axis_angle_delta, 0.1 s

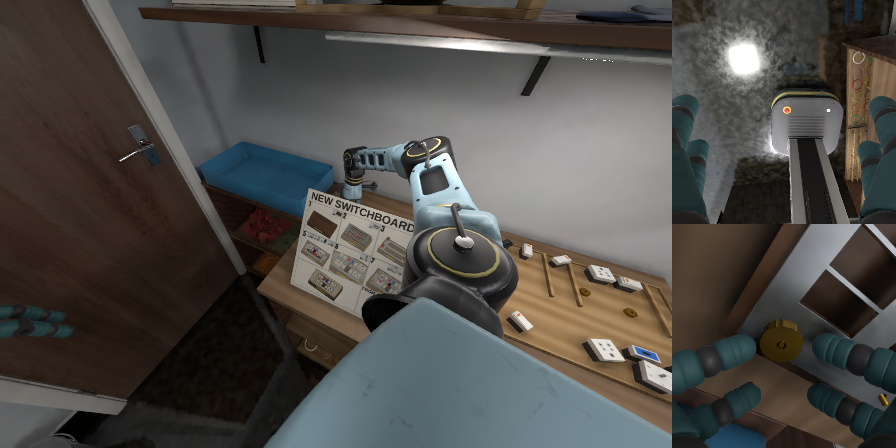R 433 -613 42, 6 6 -100, -70 71 0, 31, tips 18 -23 109, 19 24 109, -19 23 109, -19 -23 109. L 523 142 271, 0 0 -100, 0 -100 0, 112, tips 19 66 131, 19 -66 131, -19 -66 131, -19 66 131. Base. Head -54 46. Camera 101 -67 625, 40 -57 -72, -81 -58 0

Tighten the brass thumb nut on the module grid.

right position: -1.1 0.5 0.0; rotation: 0.00 0.00 1.00 37.0; gripper: 3.1; thumb: 0.0 0.0 0.0; index: 0.0 0.0 0.0; middle: 0.0 -0.1 0.0; ring: 0.0 0.1 0.0
left position: 0.0 0.0 0.0
head: 0.2 0.0
